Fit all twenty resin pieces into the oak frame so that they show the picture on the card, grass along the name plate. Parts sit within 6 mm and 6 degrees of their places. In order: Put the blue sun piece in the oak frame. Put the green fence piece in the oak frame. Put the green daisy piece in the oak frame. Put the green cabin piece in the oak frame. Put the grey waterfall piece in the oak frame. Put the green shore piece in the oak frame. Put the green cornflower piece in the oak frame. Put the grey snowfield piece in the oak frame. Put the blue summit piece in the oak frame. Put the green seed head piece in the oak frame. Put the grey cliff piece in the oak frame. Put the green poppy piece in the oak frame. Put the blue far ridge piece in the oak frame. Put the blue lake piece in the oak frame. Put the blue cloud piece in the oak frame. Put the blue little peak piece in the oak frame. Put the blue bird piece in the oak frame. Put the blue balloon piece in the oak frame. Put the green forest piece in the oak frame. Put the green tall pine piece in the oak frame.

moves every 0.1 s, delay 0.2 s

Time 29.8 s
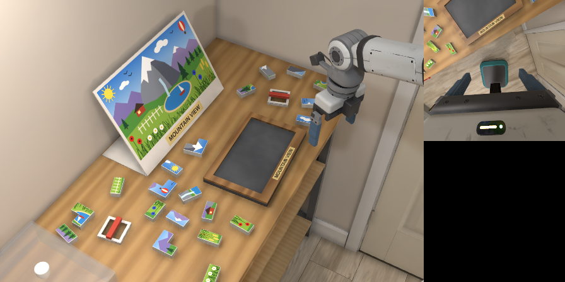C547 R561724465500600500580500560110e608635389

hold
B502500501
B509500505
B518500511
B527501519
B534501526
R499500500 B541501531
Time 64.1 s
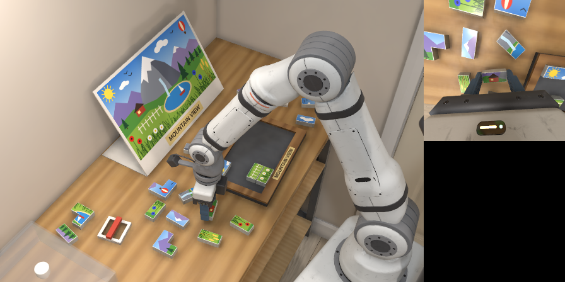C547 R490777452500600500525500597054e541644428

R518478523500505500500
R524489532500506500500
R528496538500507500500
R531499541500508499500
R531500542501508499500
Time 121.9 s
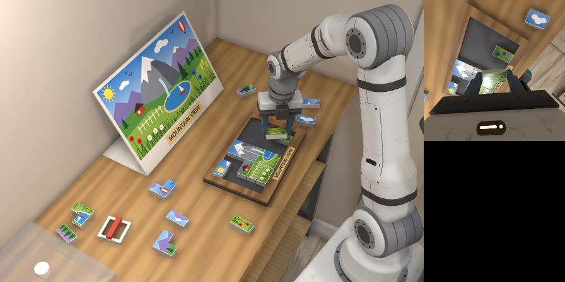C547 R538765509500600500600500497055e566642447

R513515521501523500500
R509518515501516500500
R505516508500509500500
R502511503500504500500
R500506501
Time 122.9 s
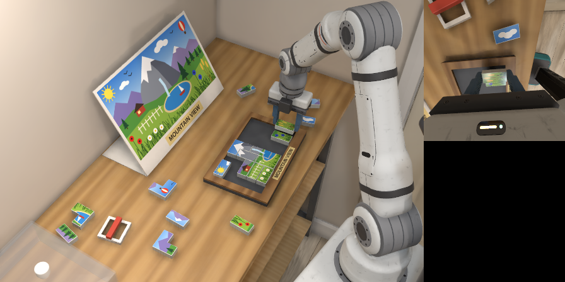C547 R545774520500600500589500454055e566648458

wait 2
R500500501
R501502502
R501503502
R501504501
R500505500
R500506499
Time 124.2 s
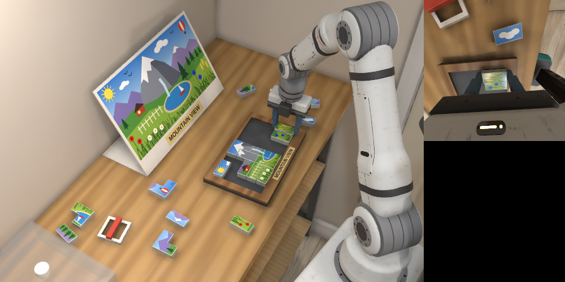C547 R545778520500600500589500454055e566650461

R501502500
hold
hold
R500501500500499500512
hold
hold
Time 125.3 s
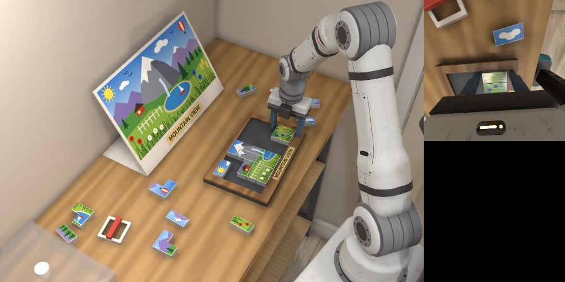C547 R545779521500600500589500455067e565651462

R503469515501501499500
R505474526501501499500
R508483537502501499500
R511493547502502499500
R512497554503502498500
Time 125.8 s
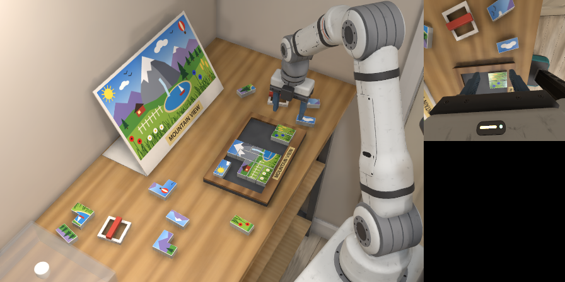C547 R547767528501600501589500454067e568648459

R512500557503502498500
R512500558503502498500
R513500558503503499500
R512500558504503499500
R512503557504502498500
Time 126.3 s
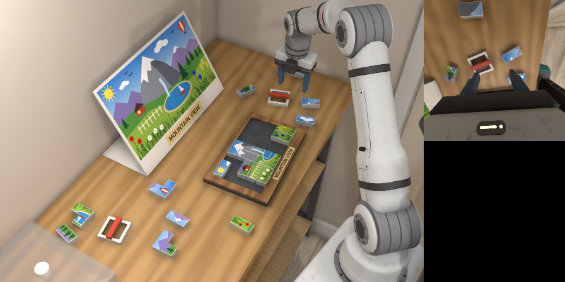C547 R553766557504600505587499451067e568658473

R512506554503502498500
R510514547503502498500
R509521539
R505521527502501499500
R503516517
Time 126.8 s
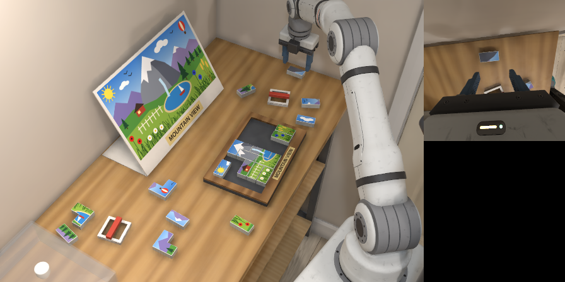C547 R559770584507599510585499447067e570677490

R501507508502500500500
hold
hold
hold
R500500500
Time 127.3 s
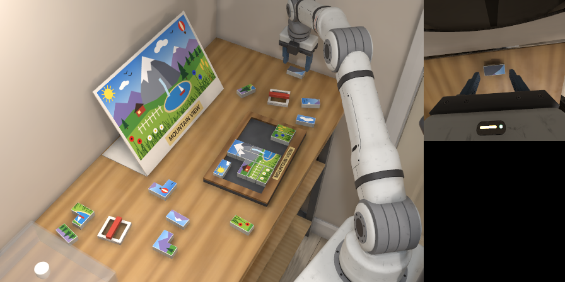C547 R560775591507599512584500446067e570687496

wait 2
R500505500500499500500
R500510501500498500500
R501514501500498500500
R501514501500498500500
R501511500
R500507500
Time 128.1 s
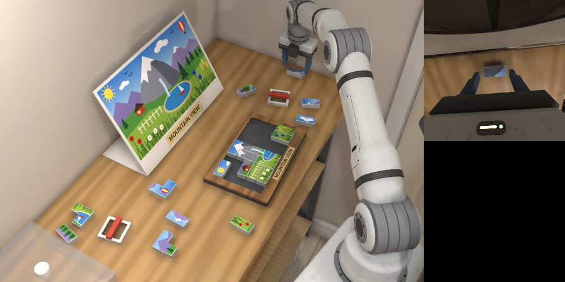C547 R561780591507599512586500449067e570690497

hold
hold
hold
R500500500500500500484
hold
hold
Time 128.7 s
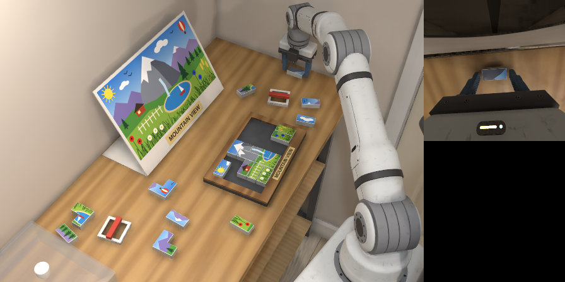C547 R561782591507599512586500449067e570690498

hold
hold
hold
R500497500500500500495
R500491500
R500481499500499500500
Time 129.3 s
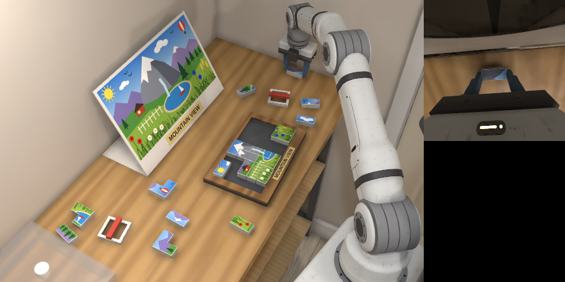C547 R561782591507599512586500449055e570690498

R498470496500496500500
R496464492500491500500
R494466487500484500500
R491476481500477500500
R488487476500472500500
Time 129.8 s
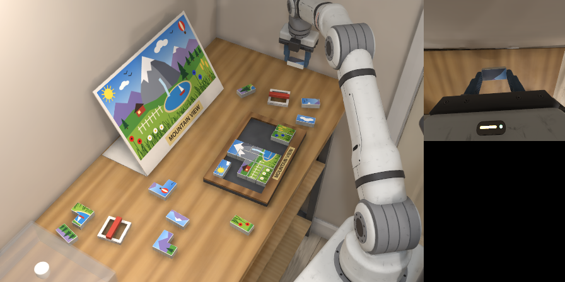C547 R559770589506599513590500457055e570684494

R486495472499468500500
R486498470499466500500
R486500469500466500500
R485500468500466500500
R485500468500466500500
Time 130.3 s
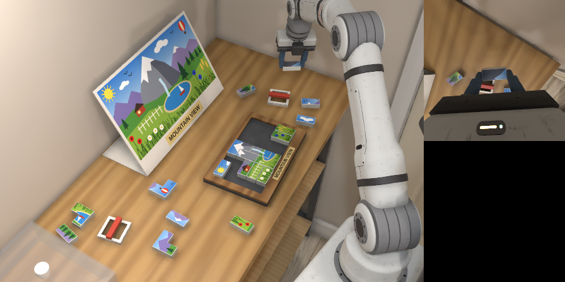C547 R553765576499599514599500510055e570670484

R485499469499465500500
R485499469499465500500
R485500468500466500500
R486500468500466500500
R486500468500465500500
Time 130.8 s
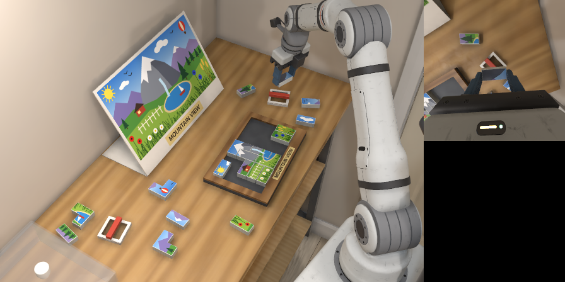C547 R545765559491599510575500567055e569660475

R486500468500465500500
R486500468500466500500
R486499468499466500500
R486499468499466500500
R486500468500465500500
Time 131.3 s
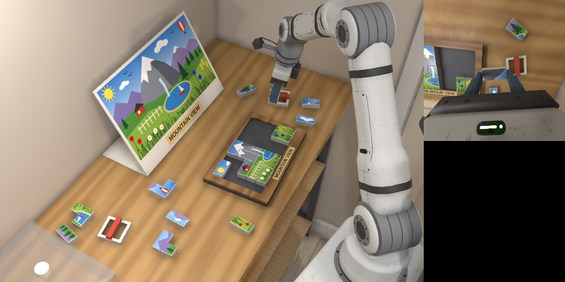C547 R537765541487599503516500599055e567653465

R486500468500465500500
R487500468500466500500
R487500469499466500500
R487499468499466500500
R487500469500466500500
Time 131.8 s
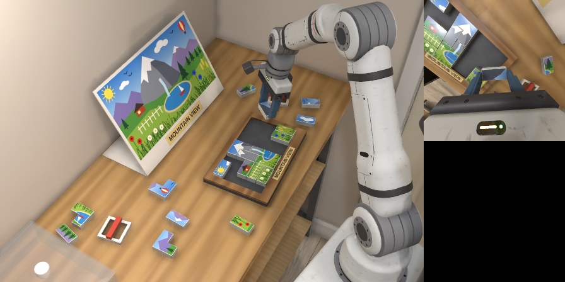C547 R531765526488599495461500592055e564650460

R489503471500468501500
R491508475500471500500
R493514481500477500500
R494517487500484500500
R497516492499490500500
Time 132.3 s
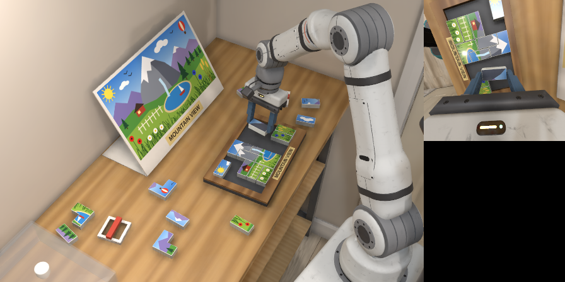C547 R524768510493599489415500553055e560647454

R499512496
R499507499
R500503500
R500501500
hold
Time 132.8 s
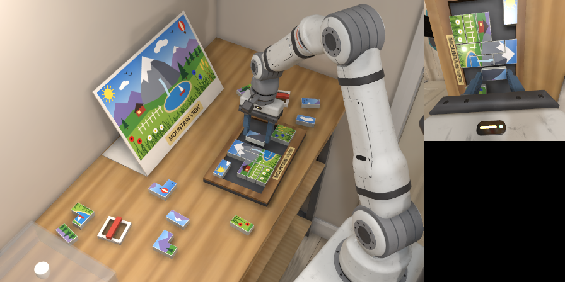C547 R523773508494599487411500545055e558649457

R500500500
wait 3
R500500501
R500502501
R500504501
R500505500
R500505499
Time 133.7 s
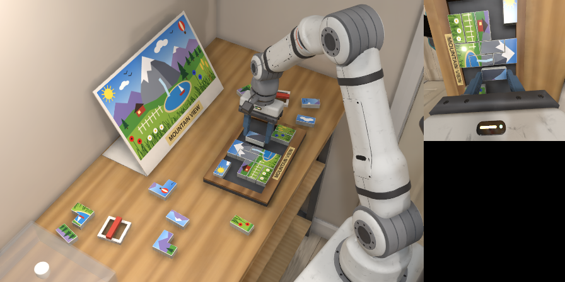C547 R523774508494599487411500546055e558650457

R500505498
R500505499
R500505500
R500505500
R500504500
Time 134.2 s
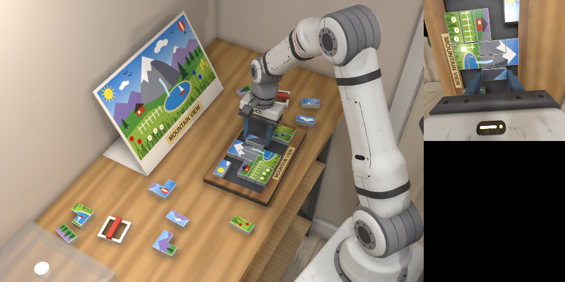C547 R523777508494599487411500546055e557651458

hold
R500501500
hold
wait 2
R500499500501500500512
hold
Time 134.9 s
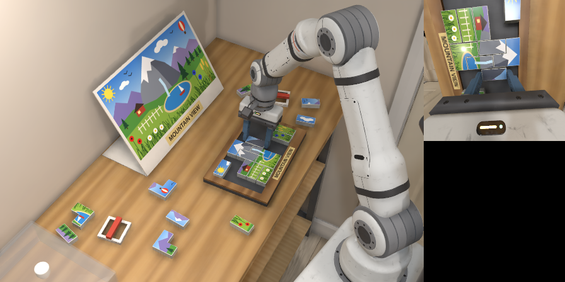C547 R523779508494599487411500546055e556651459

hold
hold
R500498500
R500492499
R500484496
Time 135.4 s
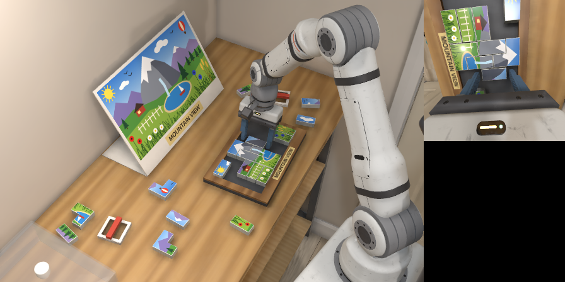C547 R523778508494599488411500546067e556651459

R499474490
R497471481501501500500
R495478471501502499500
R492489461502503499500
R491496453502503499500
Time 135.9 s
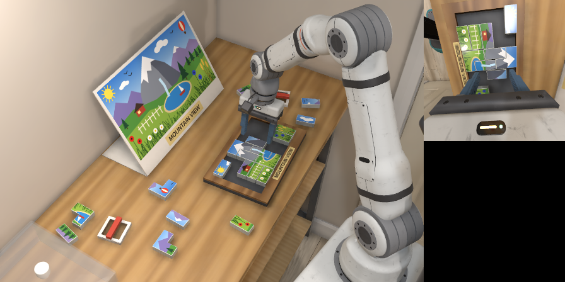C547 R522768503494599489411499546067e559646451

R490499447502504498500
R490500445502504498500
R490500444503503498500
R490500444503503499500
R490501445502504499500
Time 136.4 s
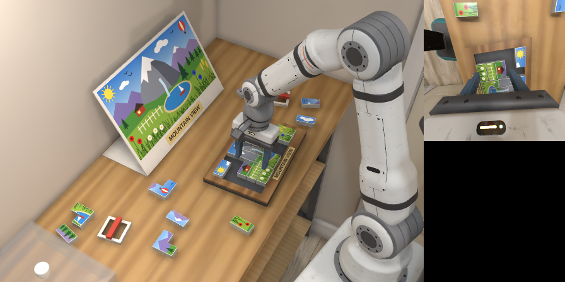C547 R517766474497600495415500552067e562638431

R490504447501504498500
R491510451502503498500
R492518458502503499500
R493522467
R495519479500502499500
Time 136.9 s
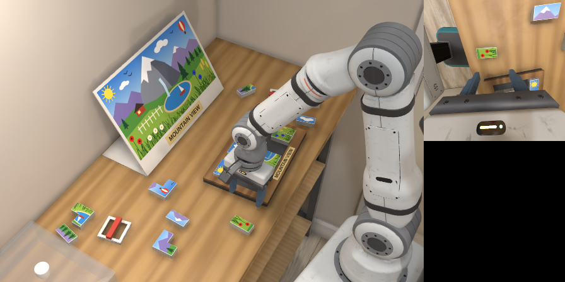C547 R512769449499600500418500557067e562636421

R498512488
R499505495
hold
hold
R500505499500499501500
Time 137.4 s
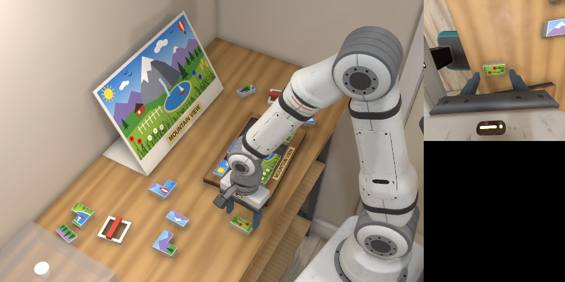C547 R511776441500600500419500559067e556638421

R500510498500498500500
R500514498
R499514499500499500500
R500511500
R500506500
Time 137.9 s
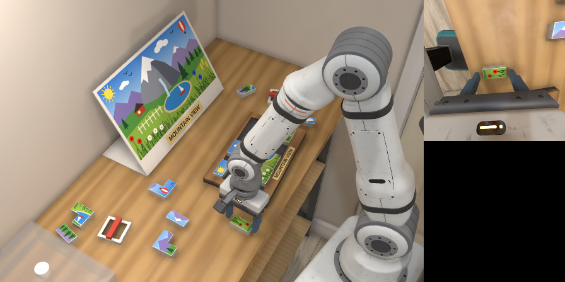C547 R511780441500600500418500557067e552639422

hold
hold
hold
R500500500500500500483
hold
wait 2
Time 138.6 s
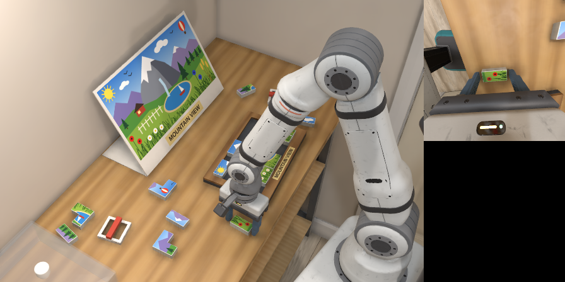C547 R511783440500600500418500557067e549640423

hold
hold
R501497500
R501491500
R501481501500502500500
R500471501500505500500
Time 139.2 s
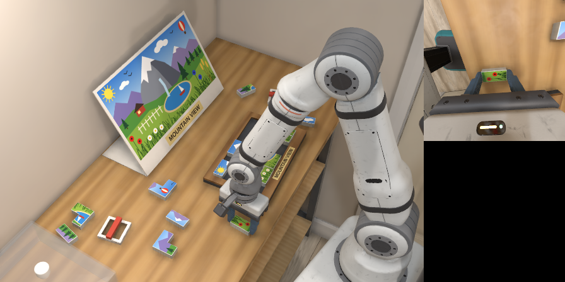C547 R511782441500600500418500557055e551639423

R501471503500510500500
R502478505500517500500
R502488508500524500500
R502495510500529500500
R503499511500533500500
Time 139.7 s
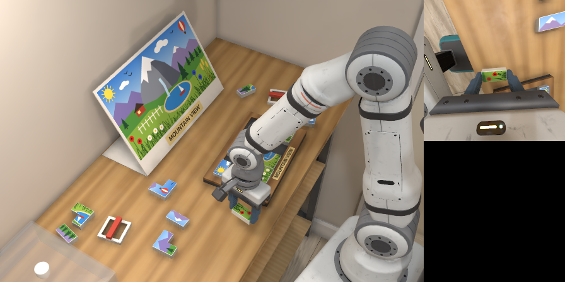C547 R511770442500600500427500568055e561636418

R503500511500534500500
R504500511500535500500
R504500512500535500500
R503500512500535500500
R503499512500534500500
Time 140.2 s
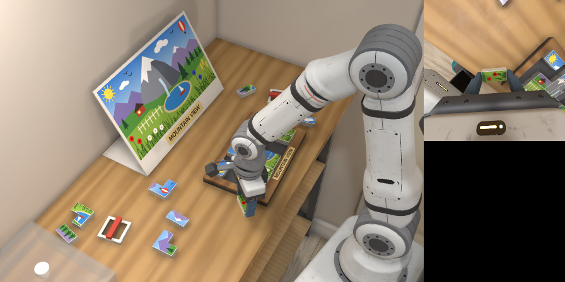C547 R513769448500600500483500599055e562636420

R503499512500534500500
R504499512500535500500
R504500512500535500500
R504500511500534500500
R503500511500534500500
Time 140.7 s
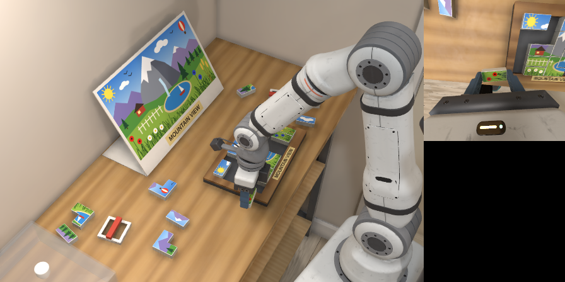C547 R515769454500600500545500590055e562636422

R503500512500535500500
R504500512500535499500
R504500512500535500500
R503500511500534500500
R503500511500535500500
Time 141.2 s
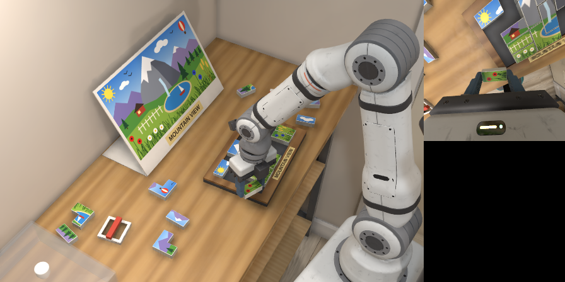C547 R517769460500600500589500546055e562637425

R504499512500535500500
R504499512500534500500
R503500511500532500500
R502500509500529500500
R502503507500523500500
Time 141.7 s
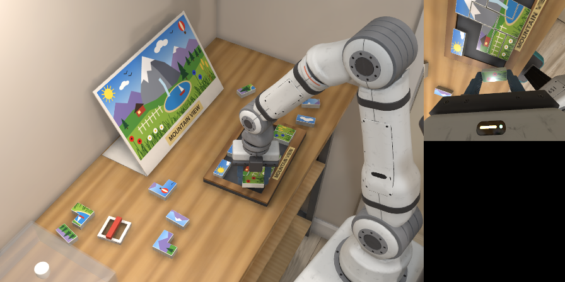C547 R518769466500600500599500486055e562637428

R502508505501516500500
R501510503501510500500
R501509501
R501506500500501500500
R500503500
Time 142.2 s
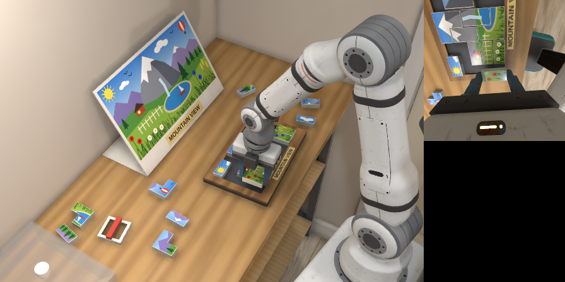C547 R519772469500600500590500456055e560638430

R499501500
hold
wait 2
R500500500
R500501501
R499503502
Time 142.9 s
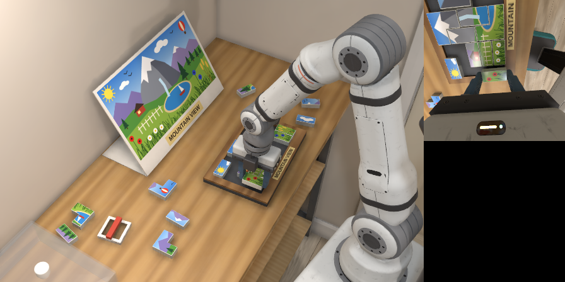C547 R519774469500600500589500455055e559639431

R499505501
R500506501
R501506501
R501505501
R501505500
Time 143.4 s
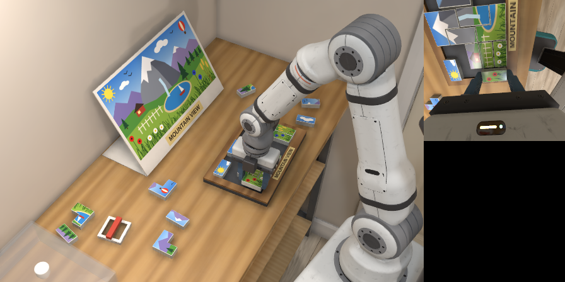C547 R519776470500600500589500455055e557640433

R501505500
R501505499
R500503499
R500502499
hold
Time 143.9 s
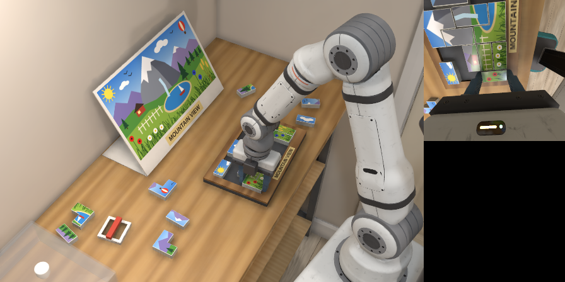C547 R519779470500600500589500455055e555641435

hold
hold
R500499500500500500512
hold
R500500500
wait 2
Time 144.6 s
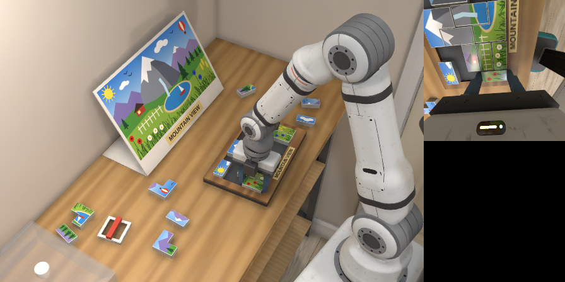C547 R519779470500600500589500455064e555641435

hold
R500496500
R499490500
R496481497500496500500
R491472493500492500500
R482471487500485500500
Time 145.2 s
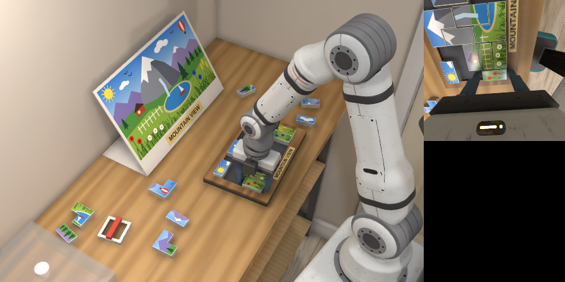C547 R519776470500600500589500455067e557639432

R473480480499478500500
R464490475499472500500
R458497470500468500500
R455499467500466500500
R453500466500465500500
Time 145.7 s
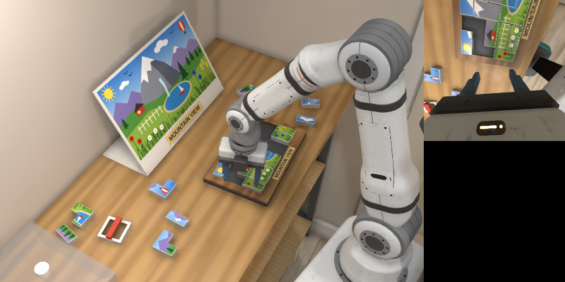C547 R508766462500600500599500484067e559638426

R452500466499465500500
R452500466499465500500
R453502466499465501500
R454505467499465501500
R458511470500468501500
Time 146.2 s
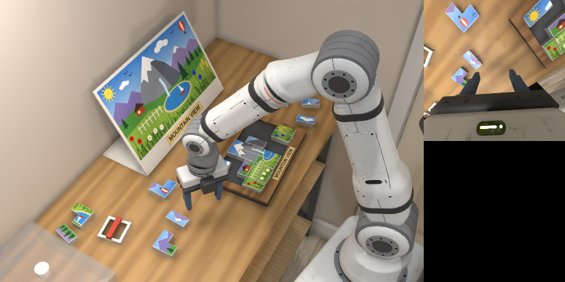C547 R482766443501600500586499551067e543642421

R464520475500472500500
R474523482500479500500
R483519489499486500500
R491510494499493501500
R496504497
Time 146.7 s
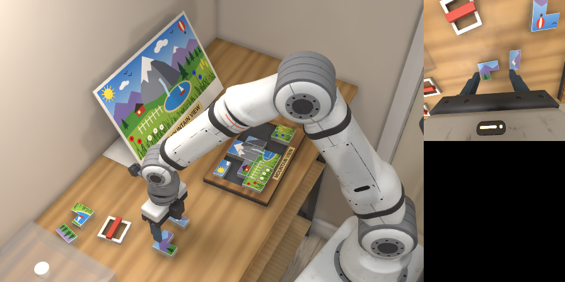C547 R464773430501600501554499584067e530649418

hold
R500500500500500500500
hold
hold
R501505501
R500510501500499500500
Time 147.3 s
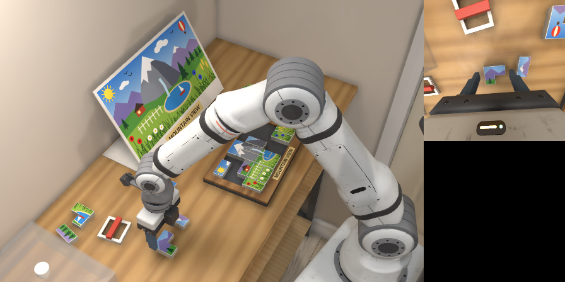C547 R462776428500600500548500588067e527651418

R500514501
R500514500
R501510500
R500505500
R500502500
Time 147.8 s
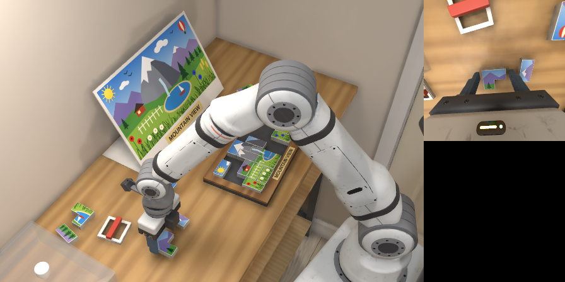C547 R462782429500600500548500588067e523653418

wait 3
R500499500500500500484
hold
hold
R500500500
hold
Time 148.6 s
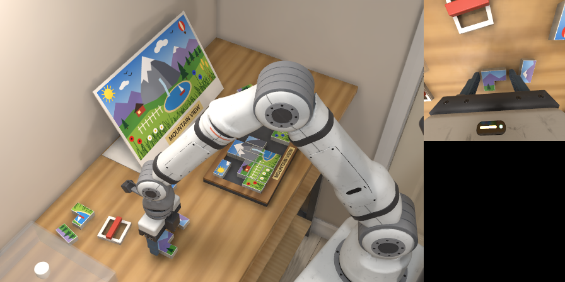C547 R462782429500600500548500588067e523654418

hold
R500497500
R500491500500500500494
R502480502
R505468505
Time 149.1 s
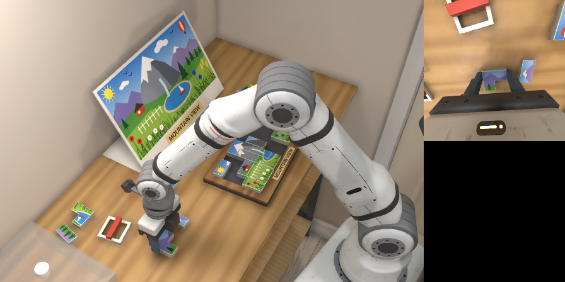C547 R462781429500600500548500588055e524653418

R511463512
R517467519
R524478528500500500500
R529489536
R534496541500499500500
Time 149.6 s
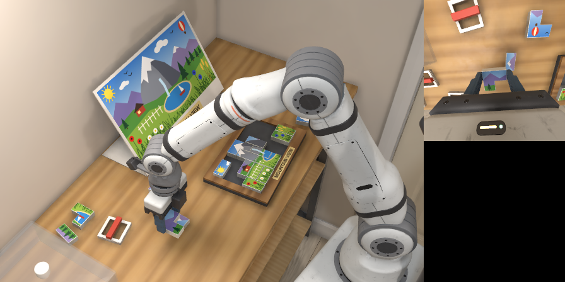C547 R468766437500600500547500588055e537645420

R536499542
R536500543
R536500544
R537500544501499499500
R536500543
